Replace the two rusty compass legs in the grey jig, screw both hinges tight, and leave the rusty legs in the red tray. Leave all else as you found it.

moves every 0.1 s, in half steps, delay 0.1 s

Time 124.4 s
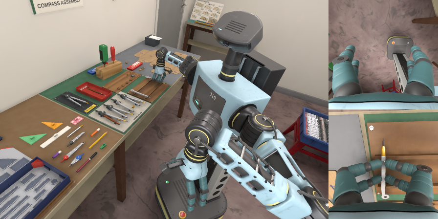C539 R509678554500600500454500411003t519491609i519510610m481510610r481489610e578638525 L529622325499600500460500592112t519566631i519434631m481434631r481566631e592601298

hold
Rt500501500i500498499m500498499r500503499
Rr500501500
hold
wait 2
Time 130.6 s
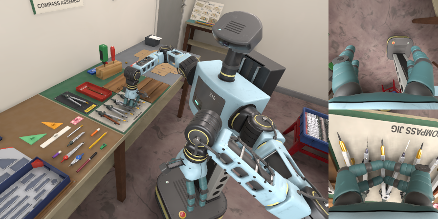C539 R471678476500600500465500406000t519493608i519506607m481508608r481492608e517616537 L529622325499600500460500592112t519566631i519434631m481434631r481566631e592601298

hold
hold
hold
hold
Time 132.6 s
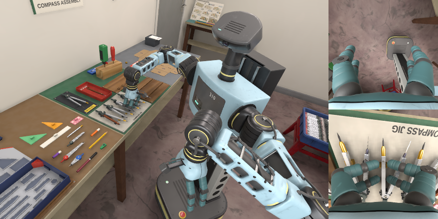C539 R471678477500600500465500406013t519486609i519515609m481515609r481485609e518617537 L529622325499600500460500592112t519566631i519434631m481434631r481566631e592601298

R501494502
R500484504
R501474509
R497466525
R494462549501502502500
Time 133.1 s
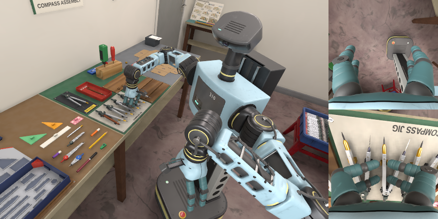C539 R471675478500600500465500406013t519486609i519515609m481515609r481485609e520619537 L529622325499600500460500592112t519566631i519434631m481434631r481566631e592601298

R488464581
R484474612500504500500
R482484638502504499500
R480494653502506499500
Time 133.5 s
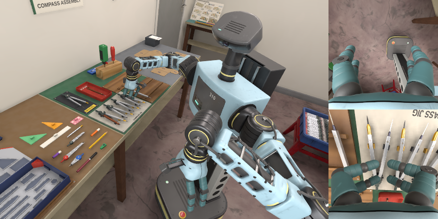C539 R468670494500600498463498407013t519486609i519515609m481515609r481485609e530629538 L529622325499600500460500592112t519566631i519434631m481434631r481566631e593601298

R478498662e546518501
R476500663503506501500e533506503
R476500663e518494505
R476498663506506501500e506488506
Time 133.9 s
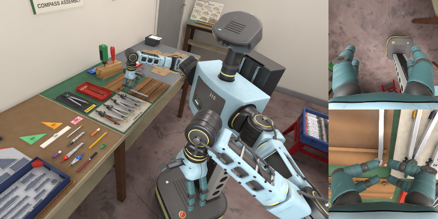C539 R464670521500600498461498408013t519486609i519515609m481515609r481485609e537632538 L529622325499600500460500592112t519566631i519434631m481434631r481566631e592601298

R476498663e493482507
R476498663503506501500e481474507
R477500657
R479502644503506501500
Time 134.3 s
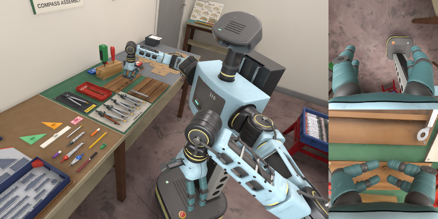C539 R460670548501600498458498409013t519486609i519515609m481515609r481485609e534628539 L529622325499600500460500592112t519566631i519434631m481434631r481566631e592601298

R482508621
R486516592
R491518563
R496516534
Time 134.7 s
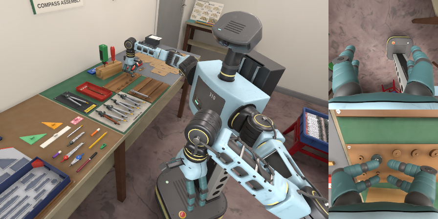C539 R457672565501600498456499410013t519486609i519515609m481515609r481485609e528624539 L529622325499600500460500592112t519566631i519434631m481434631r481566631e592601298

R498510516
hold
hold
R502500499
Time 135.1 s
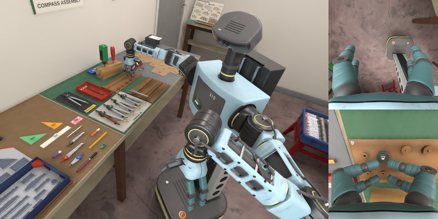C539 R457674567500600500456500410013t519486609i519515609m481515609r481485609e528623539 L529622325499600500460500592112t519566631i519434631m481434631r481566631e592601298

hold
hold
Rt500494500i500506500m500506500r500494500
R504502500t500491500i500508500m500508500r500491500
R504506500r500492500
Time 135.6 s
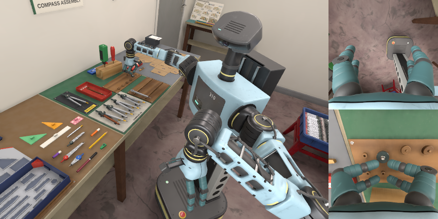C539 R457674567500600500456500410018t519483609i519517610m481517609r481483609e528624539 L529622325499600500460500592112t519566631i519434631m481434631r481566631e592601298

R504510500t500496500
R504516500
R503520501
R503522501
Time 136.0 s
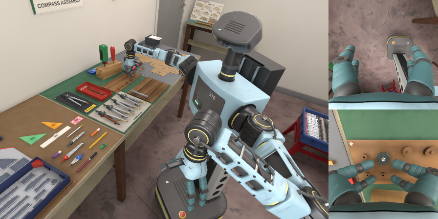C539 R457676567500600500456500410030t519477609i519523610m481523609r481477609e528624539 L529622325499600500460500592112t519566631i519434631m481434631r481566631e592601298

R502520499
R502516499501502502500
R503514498
hold
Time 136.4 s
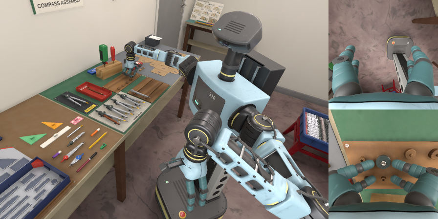C539 R457680567500600500456500410030t519477609i519523610m481523609r481477609e528625539 L529622325499600500460500592112t519566631i519434631m481434631r481566631e592601298

R502504499
hold
hold
Ri500501500
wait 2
Rt500505500i500495500m500495500r500505500
hold
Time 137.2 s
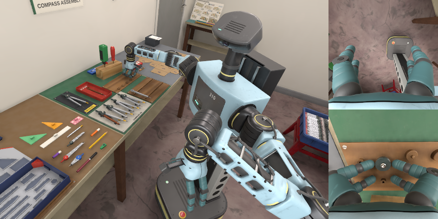C539 R457681567500600500456500410029t519478609i519522609m481522609r481477609e528625539 L529622325499600500460500592112t519566631i519434631m481434631r481566631e592601298

Rt500505500m500495500r500505500
Rt500500499i500499500m500499500r500501500
R503500501t500501498i500497498m500498498r500502498
Rt500503498i500494497m500496497r500504497
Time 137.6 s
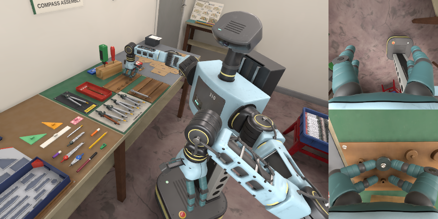C539 R457681567500600500456500410023t519481609i519519609m481518609r481482609e528625539 L529622325499600500460500592112t519566631i519434631m481434631r481566631e592601298

Rt500504498i500494496m500495496r500505496
R502496499t500505499i500494497m500495498r500505498
R502492499i500494497
R502488499t500505498
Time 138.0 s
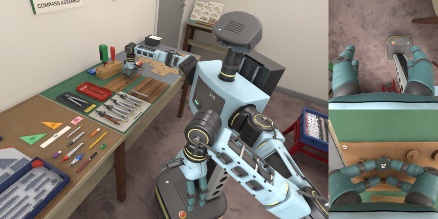C539 R457681567500600500456500410020t519482609i519518608m481513606r481487606e528625539 L529622325499600500460500592112t519566631i519434631m481434631r481566631e592601298

R502484499
R502480499i500493497
R500478500
R498476501
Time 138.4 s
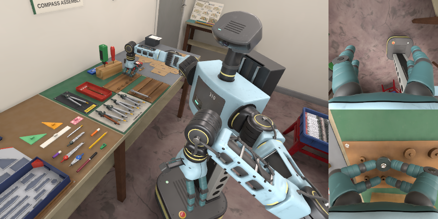C539 R457678567500600500456500410020t519482609i519518609m481512606r481488606e528625539 L529622325499600500460500592112t519566631i519434631m481434631r481566631e592601298

R493476504
R488478508
R488484508
R493490504
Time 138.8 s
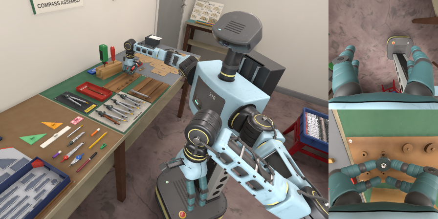C539 R455674568500600500456500410020t519482609i519518609m481512606r481488606e526623539 L529622325499600500460500592112t519566631i519434631m481434631r481566631e592601298

hold
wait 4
R503498498
hold
hold
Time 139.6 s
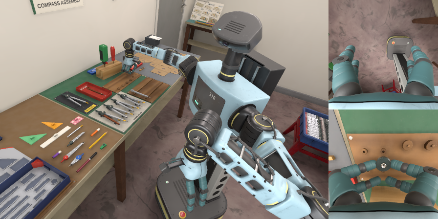C539 R455674568500600500456500410020t519482609i519518609m481512606r481488606e526622539 L529622325499600500460500592112t519566631i519434631m481434631r481566631e592601298

hold
R500496488
R499492472
R493484445e508502502
R489478417e508504502
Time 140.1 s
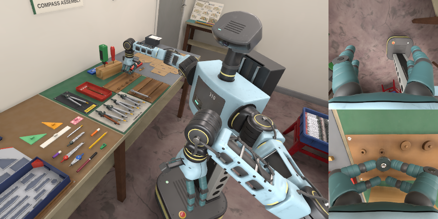C539 R455674566500600500456500410020t519482609i519518609m481512606r481488606e527623539 L529622325499600500460500592112t519566631i519434631m481434631r481566631e592601298

R485476384e506504501
R482478362
R479484345
R479490338
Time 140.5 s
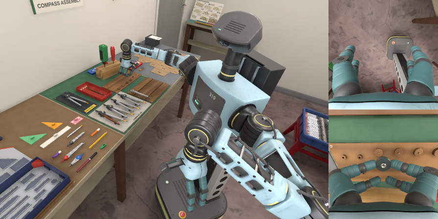C539 R452670547500600501456501410020t519482609i519518609m481512606r481488606e527624539 L529622325499600500460500592112t519566631i519434631m481434631r481566631e592601298

R478496336
R479498335e455456496
R477498334
R478498336
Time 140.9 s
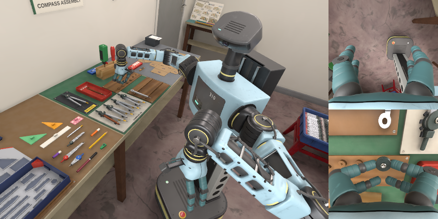C539 R447670520500600502456501410020t519482609i519518609m481512606r481488606e520618538 L529622325499600500460500592112t519566631i519434631m481434631r481566631e592601298

R480498347
R483500363
R487508392
R493514419
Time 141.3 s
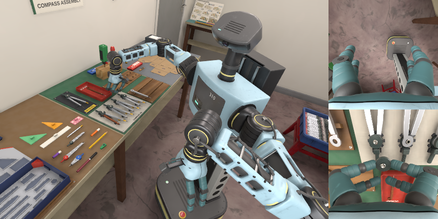C539 R444670495500600502456502410020t519482609i519518609m481512606r481488606e507598532 L529622325499600500460500592112t519566631i519434631m481434631r481566631e592601298

R496516450
R498512475
hold
R501502497
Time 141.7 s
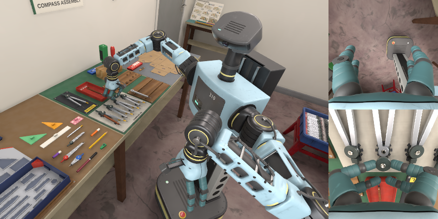C539 R443672486500600501456501410020t519482609i519518609m481512606r481488606e502594528 L529622325499600500460500592112t519566631i519434631m481434631r481566631e593601298

hold
hold
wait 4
R502498503
hold
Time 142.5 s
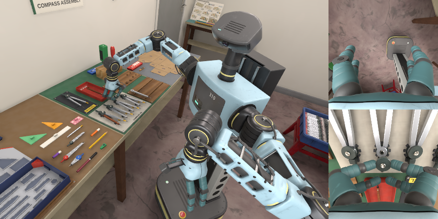C539 R443673486500600500456500410020t519482609i519518609m481512606r481488606e502594528 L529622325499600500460500592112t519566631i519434631m481434631r481566631e593601298

hold
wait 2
R508500497
R512504497t500503498i500493495
R516508495
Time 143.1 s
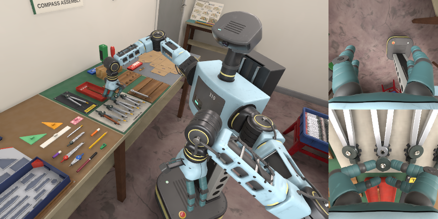C539 R443673486500600500456500410020t519482609i519518609m481512606r481488606e503594529 L529622325499600500460500592112t519566631i519434631m481434631r481566631e593601298

R516510495
R512512497
R509514499
R504514500
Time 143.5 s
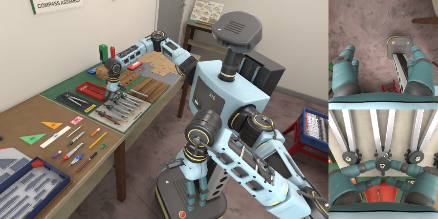C539 R445675485500600500456500410020t519482609i519518608m481512606r481488606e503595529 L529622325499600500460500592112t519566631i519434631m481434631r481566631e593601298

R503512501
R503510501
R503508501
hold
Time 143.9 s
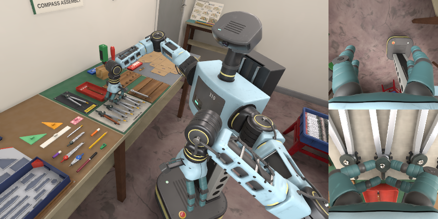C539 R445677485500600500456500410020t519482609i519518608m481512606r481488606e503595529 L529622325499600500460500592112t519566631i519434631m481434631r481566631e593601298

R502504499
hold
hold
hold
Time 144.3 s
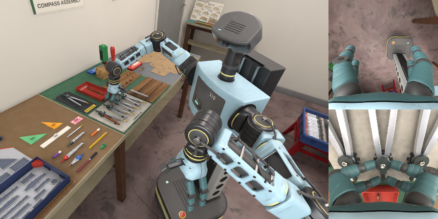C539 R445678485500600500456500410020t519482609i519518608m481512606r481488606e502595528 L529622325499600500460500592112t519566631i519434631m481434631r481566631e593601298

R504500502
hold
R504502502
R503502501500498500500
R503504501
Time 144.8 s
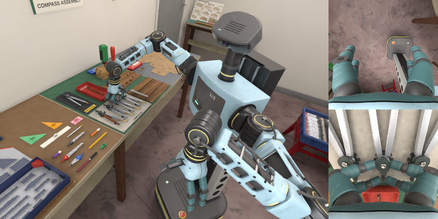C539 R445678485500600500456500410020t519482609i519518608m481512606r481488606e503595529 L529622325499600500460500592112t519566631i519434631m481434631r481566631e593601298

hold
Rt500505498i500494497
hold
hold
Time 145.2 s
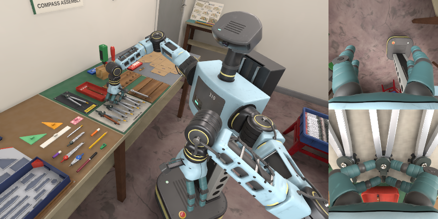C539 R446679485500600500456500410020t519482609i519518608m481512606r481488606e502595528 L529622325499600500460500592112t519566631i519434631m481434631r481566631e593601298

Rt500502499i500497499
Rt500499500i500500499
Rt500497500i500502500m500502500r500498500
Rt500495500i500504499m500505500r500495500
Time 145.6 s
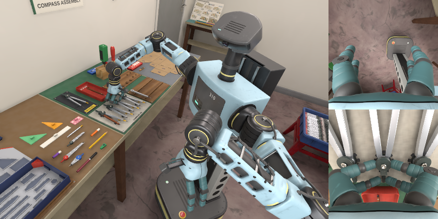C539 R446679485500600500456500410022t519481609i519519609m481512606r481488606e502595528 L529622325499600500460500592112t519566631i519434631m481434631r481566631e593601298

hold
Rt500498500i500503500
Ri500501501m500506502r500495502
Rm500506502r500495502
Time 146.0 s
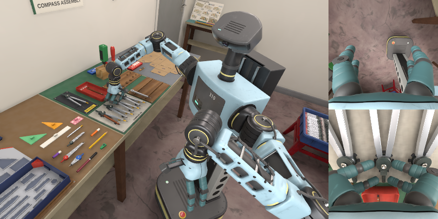C539 R446679485500600500456500410030t519477609i519523608m481516606r481483606e502595528 L529622325499600500460500592112t519566631i519434631m481434631r481566631e593601298

R500496500m500505503r500495503
R500490500m500503502
R503480501m500502501r500498501
R503468501
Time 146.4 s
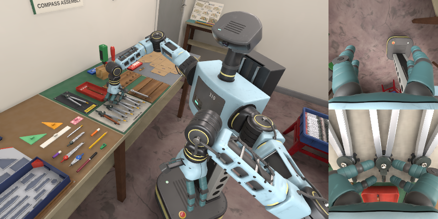C539 R445678485500600500456500410030t519477609i519523609m481522609r481478609e503595529 L529622325499600500460500592112t519566631i519434631m481434631r481566631e593601298

R499460491500498500500
R490458478500494500500
R478464450500484500500
R462474422500474500500
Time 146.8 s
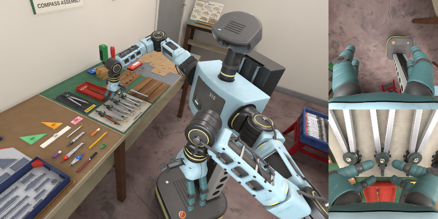C539 R445672483500600500458500409030t519477609i519523609m481523609r481477609e501592527 L529622325499600500460500592112t519566631i519434631m481434631r481566631e592601298

R450484392500466500500
R442494373500462500500
R446502375500462500500e425474377
R455508393498468501500e443490394
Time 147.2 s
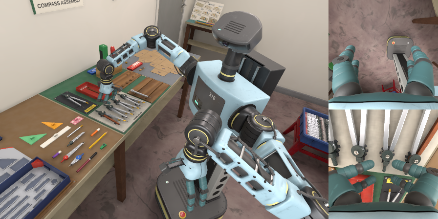C539 R436669466500600501476501403030t519477609i519523609m481523609r481477609e488584509 L529622325499600500460500592112t519566631i519434631m481434631r481566631e592601298

R470510427498476501500
R483508459
R492506484
R498504497498498501500
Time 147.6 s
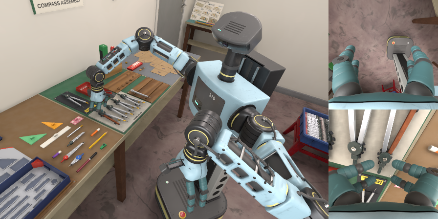C539 R431671454501600501489501401030t519477609i519523609m481523609r481477609e484584499 L529622325499600500460500592112t519566631i519434631m481434631r481566631e593601298

R500500500
hold
hold
R499502503500500507500
R498506504500500512500
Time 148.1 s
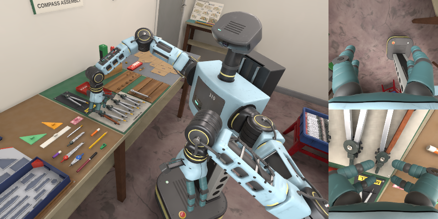C539 R430672454500600500489500401030t519477609i519523609m481523609r481477609e484585499 L529622325499600500460500592112t519566631i519434631m481434631r481566631e593601298

R498514504501500516500
R498518504502500518500
R502520503502500518500
R502520503502500518500
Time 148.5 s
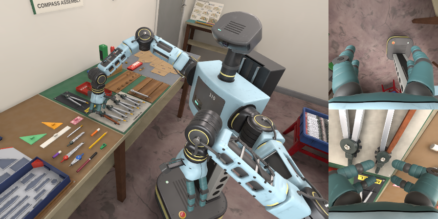C539 R429674454491600501489500401030t519477609i519523609m481523609r481477609e484584500 L529622325499600500460500592112t519566631i519434631m481434631r481566631e593601298

R504518502502500518500
R503514501502500518500
R504510500
R503506501500500507500
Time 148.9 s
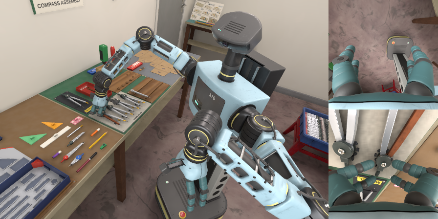C539 R429677454481598502489500401030t519477609i519523609m481523609r481477609e485583500 L529622325499600500460500592112t519566631i519434631m481434631r481566631e593601298

hold
hold
R503500501
hold
hold
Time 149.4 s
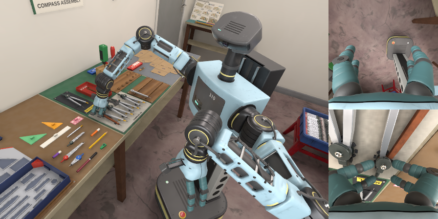C539 R430678454479598502489500401030t519477609i519523609m481523609r481477609e485583501 L529622325499600500460500592112t519566631i519434631m481434631r481566631e593601298

hold
Rt500505500i500495500m500495500r500505500
hold
Rt500505500i500495500
Rt500500499i500499500m500499500r500501500
